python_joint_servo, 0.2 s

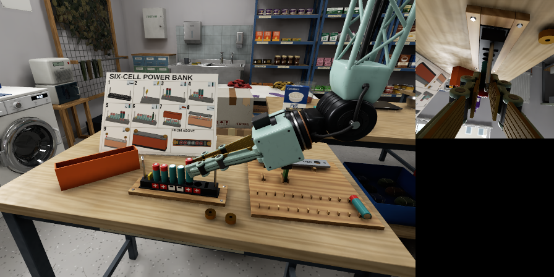R joints 60 60 115 117 60 5, 665 -577 83, 89 0 -46, -1 100 0, 16. Torso joints 223. Base. Camera 552 -119 363, 17 -90 -40, -98 -19 1
arm.servo_j([1.047, 1.039, 2.015, 2.047, 1.055, 0.088])
arm.gripper.move(0.016)
torso.move(0.223)
base.move(0.000, 0.000, 0.000)

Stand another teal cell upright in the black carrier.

arm.servo_j([1.046, 1.055, 2.008, 2.051, 1.059, 0.080])
arm.gripper.move(0.000)
